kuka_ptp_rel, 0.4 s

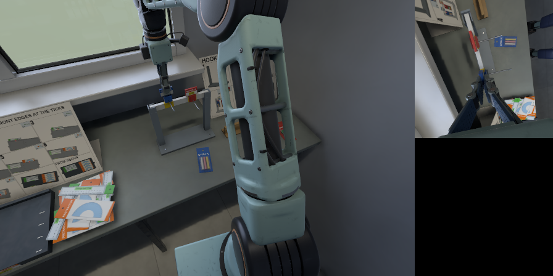R joints 5 37 25 72 -15 74 -79, 599 106 300, 0 1 -100, -99 -16 0, 5. Torso joints 421. Base. Camera -6 115 732, 61 -17 -77, -26 -96 0

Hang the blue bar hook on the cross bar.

PTP_REL {A1 0.32, A2 0.62, A3 -0.21, A4 2.93, A5 -0.25, A6 -4.06, A7 0.31}
GRIP(0.0)
